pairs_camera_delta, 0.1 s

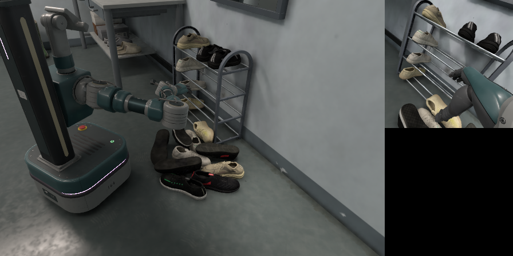R -71 -178 1492, 9 48 87, 61 -72 33, 96, tips 15 -11 123, 21 104 125, 4 104 125, -13 104 122, -27 101 104. Base. Camera 1057, 2 -82 -57

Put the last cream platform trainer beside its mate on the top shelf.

position x=+0 y=+0 z=+0 grip=-1 thumb thumb_x=+0 thumb_y=+1 thumb_z=+0 index index_x=+0 index_y=+0 index_z=+0 middle middle_x=+0 middle_y=+0 middle_z=+0 ring ring_x=+0 ring_y=+0 ring_z=+0 little little_x=-1 little_y=+2 little_z=-1 | base forward=+0 left=+0 turn_left=+0.0
